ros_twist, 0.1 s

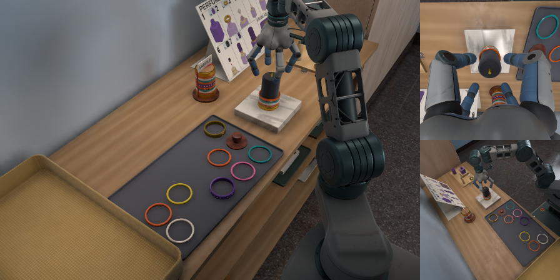R 507 -418 175, 0 0 -100, 72 70 0, 82, tips 0 -50 157, 51 0 157, 0 50 157, -51 0 157. Base. Camera 56 508 843, 44 -57 -69, -81 -59 -2

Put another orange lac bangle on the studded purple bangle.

twist: {linear: {x: 0.008, y: 0.031, z: 0.050}, angular: {x: 0.00, y: 0.00, z: 0.00}}
gripper: {position: 0.063}
thumb: {thumb_x: 0.000, thumb_y: -0.040, thumb_z: -0.010}
index: {index_x: 0.000, index_y: 0.000, index_z: -0.010}
middle: {middle_x: 0.000, middle_y: 0.000, middle_z: -0.020}
ring: {ring_x: 0.000, ring_y: 0.000, ring_z: -0.020}
cmd_vel: {linear: {x: 0.000, y: 0.000}, angular: {z: 0.00}}
